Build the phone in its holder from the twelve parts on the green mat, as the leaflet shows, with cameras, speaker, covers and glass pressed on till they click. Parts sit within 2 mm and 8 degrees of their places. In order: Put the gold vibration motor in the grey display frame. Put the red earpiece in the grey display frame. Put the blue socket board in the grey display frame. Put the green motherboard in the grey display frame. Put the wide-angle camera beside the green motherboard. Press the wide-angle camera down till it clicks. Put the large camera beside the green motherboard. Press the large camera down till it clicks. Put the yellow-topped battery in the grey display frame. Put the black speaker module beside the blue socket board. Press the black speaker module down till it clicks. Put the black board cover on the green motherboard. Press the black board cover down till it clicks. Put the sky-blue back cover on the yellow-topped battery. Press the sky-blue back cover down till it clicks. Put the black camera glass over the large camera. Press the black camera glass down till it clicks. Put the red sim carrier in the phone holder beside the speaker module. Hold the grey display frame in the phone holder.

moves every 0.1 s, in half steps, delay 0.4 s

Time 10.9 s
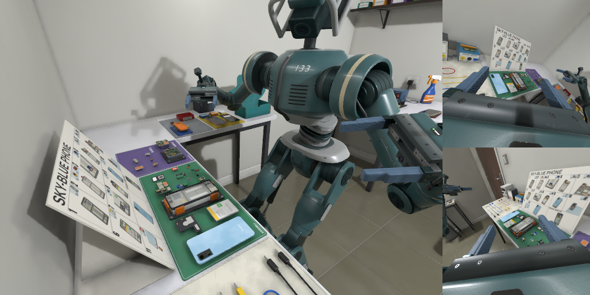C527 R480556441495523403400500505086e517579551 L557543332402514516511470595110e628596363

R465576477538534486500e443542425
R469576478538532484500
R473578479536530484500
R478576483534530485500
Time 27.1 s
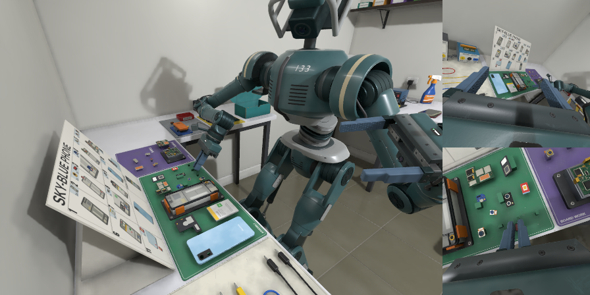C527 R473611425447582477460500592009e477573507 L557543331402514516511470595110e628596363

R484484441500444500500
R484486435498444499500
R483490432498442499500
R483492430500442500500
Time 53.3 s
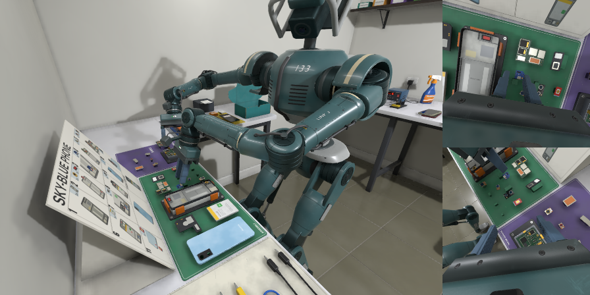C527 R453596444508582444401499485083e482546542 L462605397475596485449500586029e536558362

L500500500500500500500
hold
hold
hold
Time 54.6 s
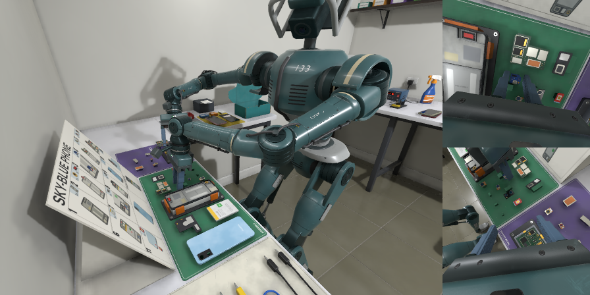C527 R453596444508582444401499485083e482546542 L459612398485599492449499586029e534559367

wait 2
L500502500500500500497
hold
L500502500500500500497
hold
L500502500500500500497
hold
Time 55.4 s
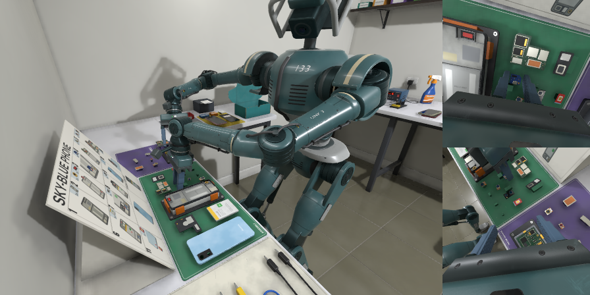C527 R453596444508582444401499485083e482546542 L459612398485599492449499586026e534559367

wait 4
L500500500
hold
L498496501
L498494499
L500492500
L500492500500500500497
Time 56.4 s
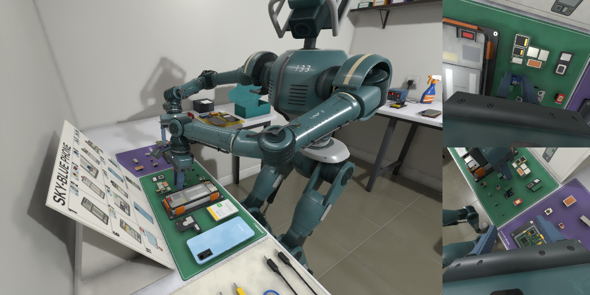C527 R453596444508582444401499485083e482546542 L459612398485599492449499586022e534559367

L500486500
L500484500
L500490500500500500497
hold
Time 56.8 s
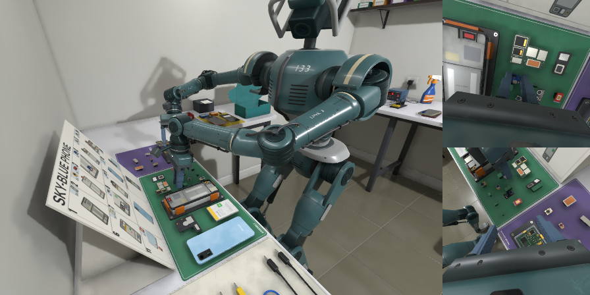C527 R453596444508582444401499485083e482546542 L459611399485599492449499586020e533559367

L500500500500500500497
hold
L500500500500500500497
hold
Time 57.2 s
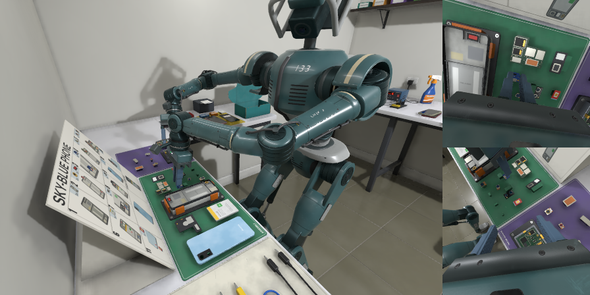C527 R453596444508582444401499485083e482546542 L459608399485599492449499586014e533558367

L500500500500500500497
hold
R499500502 L500500500500500500529
R495500511 L500500500496500507500
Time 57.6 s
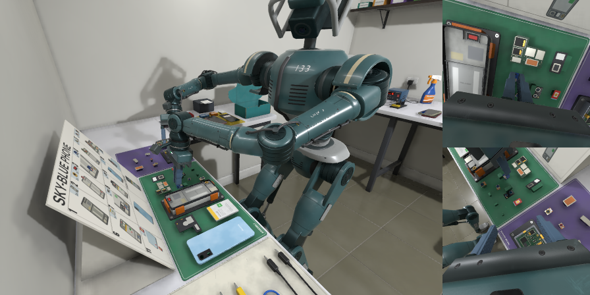C527 R453596444508582444401499485083e482546542 L459608399485599492449499586007e533558367

R487500523 L500500500492500514500
R475500543 L501500498486500525500
R464500558 L499500498480498534500
R463500562 L498500499480498534500
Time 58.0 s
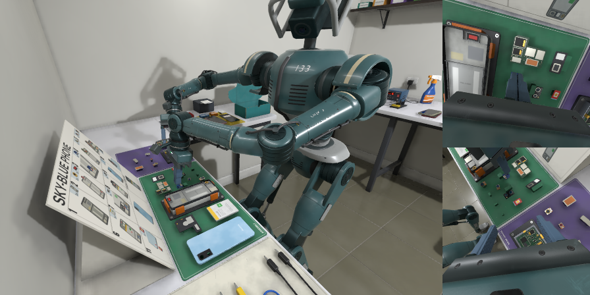C527 R453596445508582444401499485083e482546542 L459608398485598492449499586005e533558367

R463500560 L499498502483500528500
R472500546 L500498500490500520500
R483500528 L500500500495500511500
R492500514 L500500500496500505500
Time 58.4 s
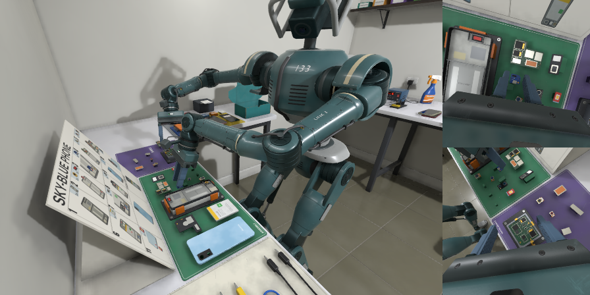C527 R446596455508582444401499485083e485544545 L459608398465592480448500586029e536560363

hold
hold
hold
hold
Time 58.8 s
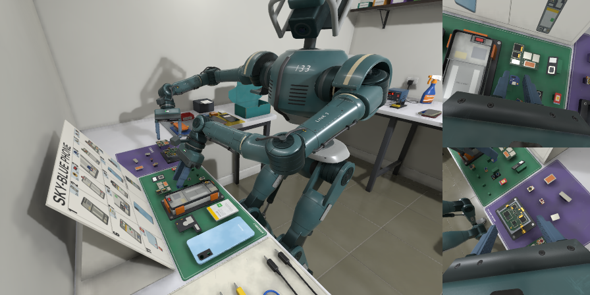C527 R441596463508582444401499485083e487542548 L459608398454585473448499586029e538561360

L500506500
L501512498500502500500
L501516498
L500514500
L500510500
L500506500
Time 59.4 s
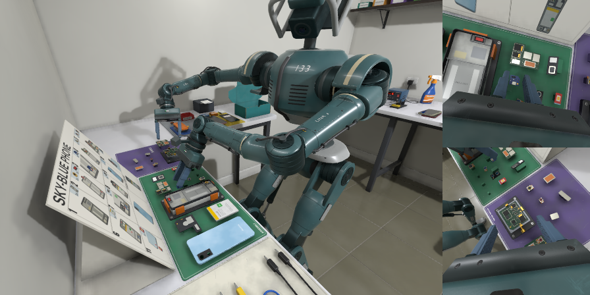C527 R441596464508583444401499485083e487542549 L459609398453584473449499586029e538561361

hold
L500502500500500500497
hold
hold
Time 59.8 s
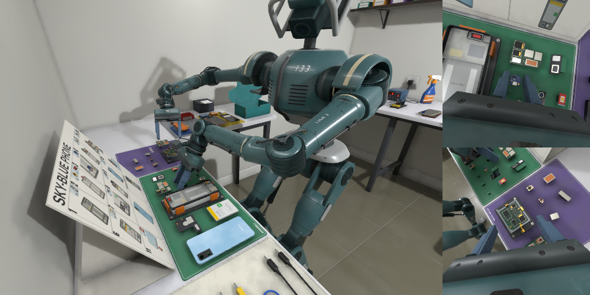C527 R441596464508583444401499485083e487542548 L459611398453584473449499586029e538563361

L499502502500500500497
hold
L500502500500500500497
L500502500
hold
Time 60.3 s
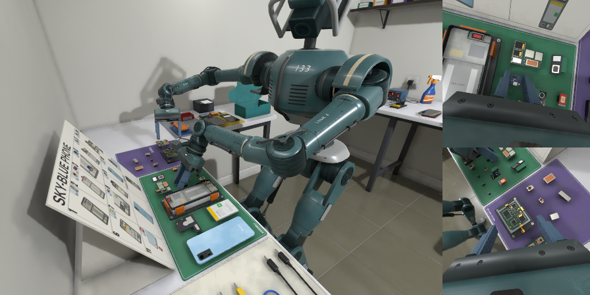C527 R441596463508583444401499485083e487542548 L459611398453584473449499586026e538563361

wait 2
L498502501
L494502505
L489502507501498498500
L486502511
L486502512500500500500
L486502512
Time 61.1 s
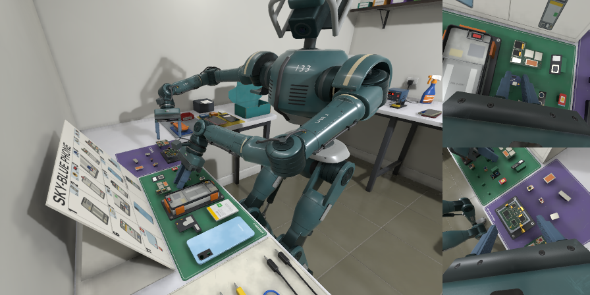C527 R441596464508583444401499485083e487542548 L459611398453584473449499586022e538563361

L489502509
L494502507
L497502503
hold
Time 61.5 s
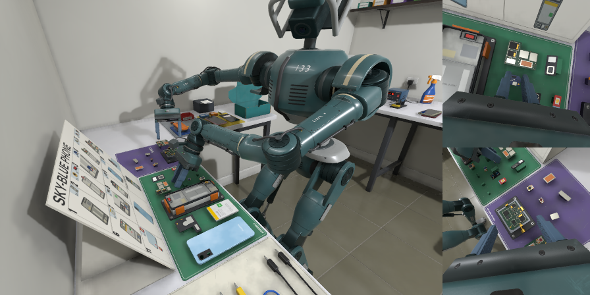C527 R441596464508583444401499485083e487542548 L456611400454584473448499586022e536562364

hold
L496502505
L495502511
L490502520
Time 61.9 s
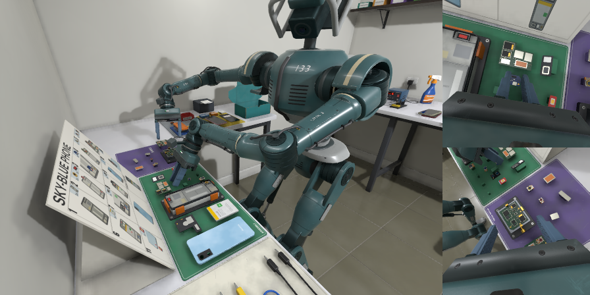C527 R441596464508583444401499485083e487542548 L455611402453584473448499586022e535562366

L484502526
L481502536
L477502541e480486544
L474502544e479480548
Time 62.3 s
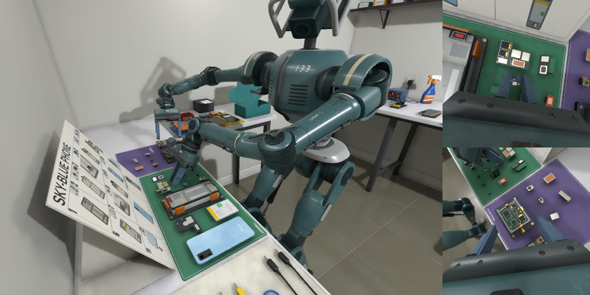C527 R441596464508583444401499485083e487542548 L454611404453584473448499586022e535562367

L475502543e481482551
L475502541
R500500500 L477502535500502500500
L479502529500512500500
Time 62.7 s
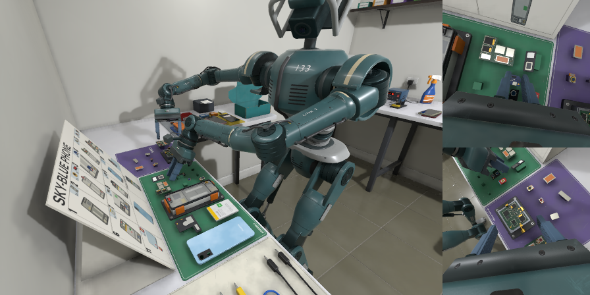C527 R441596464508583444401499485083e487542548 L449611412454584473448499586022e531560375

L482502524500522500500
L484502518500532500500
L487502515500538500500
L489502509500540500500
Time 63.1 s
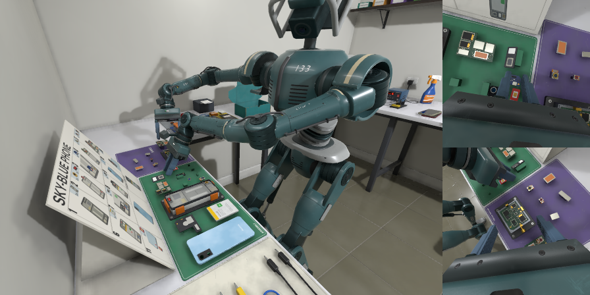C527 R441596464508583444401499485083e487542548 L444611420453584473450500587022e528557386

L491502508502540501500
L491504508502538501500
L493504508500538500500
L496504507500540500500
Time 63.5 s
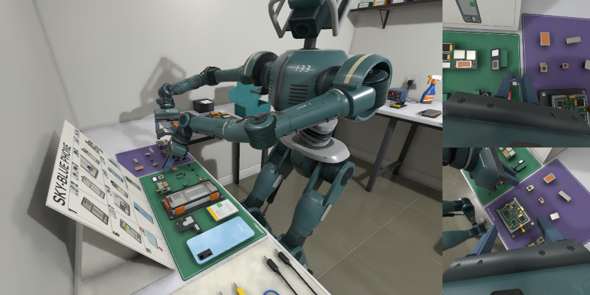C527 R441596464508583444401499485083e487542549 L441611424448584485472500596022e528557386

L496504505500538500500
L498504501500522500500
hold
L501504498501502498500
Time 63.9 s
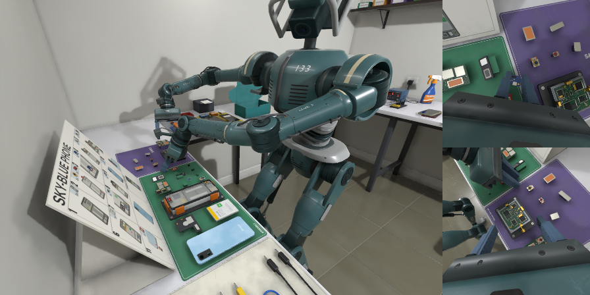C527 R441596464508583444401499485083e487542549 L440611426446584501501500600022e528557381

hold
hold
L499504502500516500500
L498504506500534500500
